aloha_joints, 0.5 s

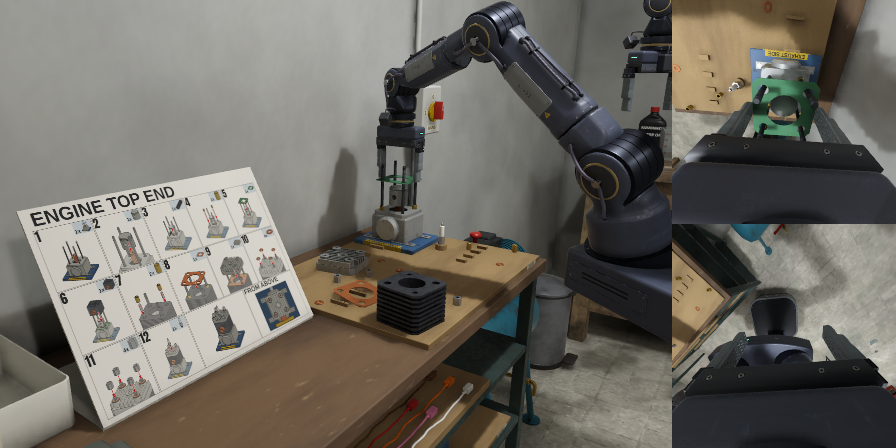R joints -14 5 20 99 -18 88 36, 341 -125 1209, 0 0 -100, 0 -100 0, 110. L joints 16 37 0 66 -20 71 116, 550 405 1036, 0 0 -100, 80 60 0, 89. Torso joints 576. Base. Camera -725 959 1298, 92 -28 -27, -29 -96 0
[0.285, 0.654, -0.007, 1.156, -0.352, 1.246, 2.020, 0.81, -0.244, 0.085, 0.344, 1.735, -0.317, 1.531, 0.636, 1.00, 0.576, 0.000, 0.000, 0.000]

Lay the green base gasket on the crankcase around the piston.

[0.291, 0.667, -0.011, 1.175, -0.352, 1.212, 2.021, 0.70, -0.244, 0.084, 0.344, 1.736, -0.317, 1.531, 0.636, 1.00, 0.576, 0.000, 0.000, 0.000]
